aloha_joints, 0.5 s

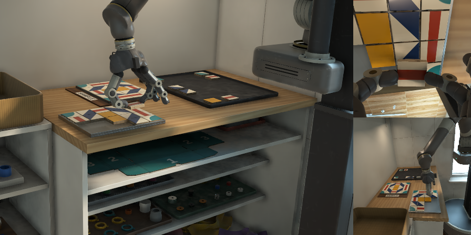R joints -65 48 -26 97 9 59 108, 429 375 58, -12 -12 -99, -10 -99 13, 41, tips 0 -34 158, 30 95 176, 0 30 161, -30 95 176. Torso joints 766. Base. Camera -820 1243 498, 73 -61 -30, -63 -78 4
[-1.126, 0.840, -0.448, 1.699, 0.156, 1.030, 1.880, 0.27, 0.000, -0.034, 0.158, 0.030, 0.095, 0.176, 0.000, 0.030, 0.161, -0.030, 0.095, 0.176, 0.766, 0.000, 0.000, 0.000]

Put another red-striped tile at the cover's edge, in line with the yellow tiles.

[-1.193, 0.917, -0.414, 1.598, 0.141, 1.065, 1.917, 0.17, 0.000, -0.026, 0.155, 0.030, 0.094, 0.177, 0.000, 0.017, 0.156, -0.030, 0.096, 0.176, 0.766, 0.000, 0.000, 0.000]
